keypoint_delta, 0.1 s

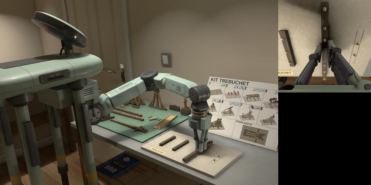R 223 592 1108, -1 100 -2, 70 0 -72, 13. Base. Camera 1454, -2 28 96, 100 8 0

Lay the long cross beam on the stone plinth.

R500498499509500490490500509
